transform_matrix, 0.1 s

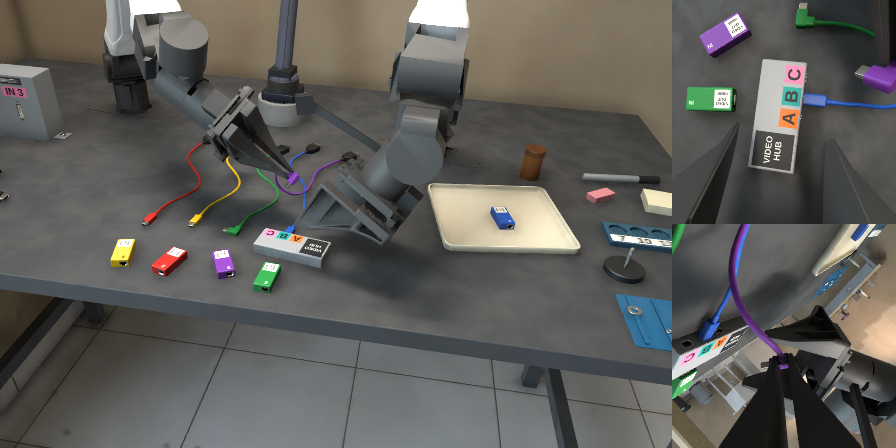R 350 122 80, 20 89 -40, -70 42 58, 8. L 412 181 59, 14 -51 -85, -97 11 -23, 62. Camera 983 344 445, -81 -18 -56, -25 97 4
right matrix: -0.689 -0.696 0.203 0.350 -0.164 0.422 0.892 0.122 -0.706 0.581 -0.404 0.080; gripper: 0.008
left matrix: -0.208 -0.968 0.142 0.412 -0.852 0.108 -0.512 0.181 0.481 -0.228 -0.847 0.059; gripper: 0.062

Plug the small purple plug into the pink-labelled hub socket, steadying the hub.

right matrix: -0.616 -0.770 0.165 0.349 -0.276 0.407 0.871 0.117 -0.738 0.491 -0.463 0.076; gripper: 0.000
left matrix: -0.125 -0.991 0.050 0.417 -0.873 0.086 -0.480 0.177 0.472 -0.103 -0.876 0.054
